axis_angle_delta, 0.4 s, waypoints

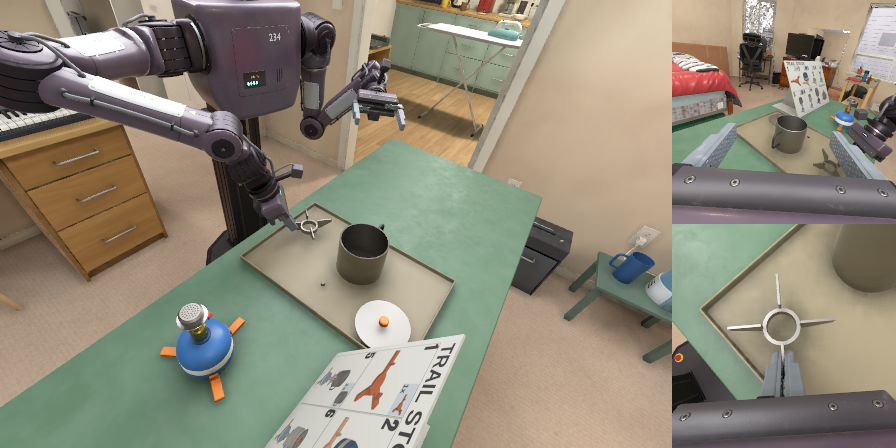R 433 -132 42, 21 40 -89, 88 -47 0, 2. L 431 155 247, 75 -65 -14, -65 -76 6, 110. Base. Camera 897 -468 575, -50 54 -67, 67 73 9

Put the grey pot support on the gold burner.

right position: 1.9 -5.0 6.3; rotation: 0.01 -0.04 -1.00 9.7; gripper: 0.0
left position: 0.0 -0.1 0.0; rotation: -0.24 -0.97 0.08 0.1
base: 0.0 0.0 0.1
